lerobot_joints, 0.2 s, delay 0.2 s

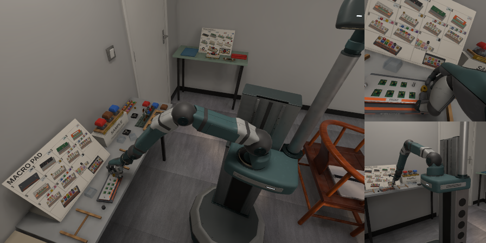R joints 71 62 82 -6 33, 312 -653 776, 36 -5 -93, -12 -99 0, 13, tips 18 27 106, 17 66 108, 6 44 71. Torso joints 617. Base. Camera 696 -68 1691, -69 -31 -65, -41 91 1
{"j1.pos": 71.4, "j2.pos": 61.9, "j3.pos": 81.7, "j4.pos": -5.7, "j5.pos": 32.7, "grip.pos": 14, "thumb_x.pos": 17.5, "thumb_y.pos": 26.7, "thumb_z.pos": 106.1, "index_x.pos": 17.3, "index_y.pos": 66.4, "index_z.pos": 107.7, "middle_x.pos": 6.3, "middle_y.pos": 43.9, "middle_z.pos": 71.4, "t1.pos": 616.8, "forward.pos": 0.0, "left.pos": 0.0, "turn_left.pos": 0.0}

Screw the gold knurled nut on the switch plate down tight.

{"j1.pos": 70.3, "j2.pos": 62.9, "j3.pos": 74.8, "j4.pos": 4.9, "j5.pos": 1.6, "grip.pos": 13, "thumb_x.pos": 17.5, "thumb_y.pos": 27.4, "thumb_z.pos": 106.2, "index_x.pos": 17.2, "index_y.pos": 66.4, "index_z.pos": 107.6, "middle_x.pos": 6.3, "middle_y.pos": 43.7, "middle_z.pos": 74.3, "t1.pos": 616.8, "forward.pos": 0.0, "left.pos": 0.0, "turn_left.pos": 0.0}
